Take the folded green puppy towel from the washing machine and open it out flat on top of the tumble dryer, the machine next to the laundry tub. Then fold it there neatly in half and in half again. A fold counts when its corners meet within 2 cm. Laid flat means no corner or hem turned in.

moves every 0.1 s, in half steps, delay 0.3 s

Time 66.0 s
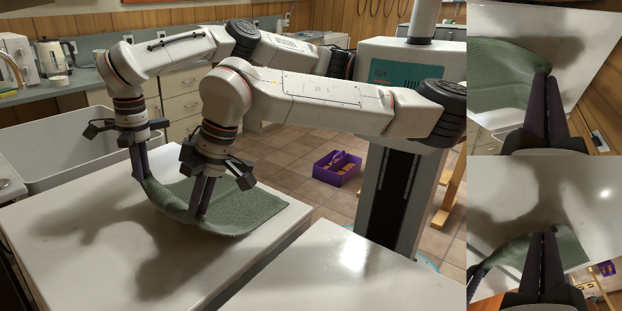C528 R446598408499600499412499548009e506534487 L481598374471596496455483412009e597553388

R550500560502498496500e489486574 L553502561504498476500e493502515
R557506563e491490573 L559506564505500478500e501504498
R558514566e493496574 L563514564504500482500e509508484
R557522563e495502570 L562522561502500486500e514514478
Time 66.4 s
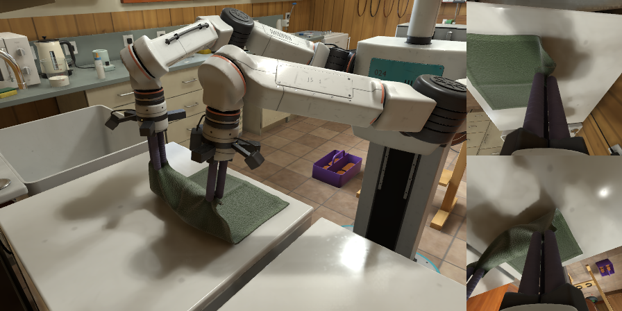C528 R455597419499600499412500547009e502528505 L490597386487599498453492412009e596552390

R555530558e495508559 L556532556e518518475
R548536550e496514549 L548538548502498495500e518520475
R535530535e496514533 L536532536e513518486
R523520521e497510516 L524520524501500498500e507514494
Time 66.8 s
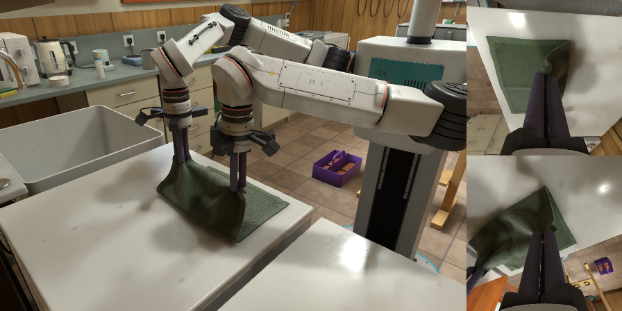C528 R467602433500600499412500547009e501525524 L502601400498600499453498412009e599553385

R513508510 L513510510
hold
R502496501
hold
